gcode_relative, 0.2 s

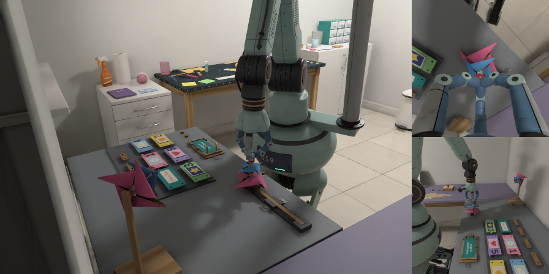R 293 66 883, 2 1 -100, 20 98 1, 0, tips 0 -7 130, 6 3 130, -5 4 130. Base. Camera 959 472 1301, -69 -60 -41, -64 77 -4

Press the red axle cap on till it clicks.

G91 G1 X0.3 Y0.1 Z-1.0 A0.0 B0.0 C0.0 S8.5
M100 (thumb) 0.0 0.1 1.1
M100 (index) 0.7 -0.4 1.2
M100 (middle) -0.5 0.5 2.1
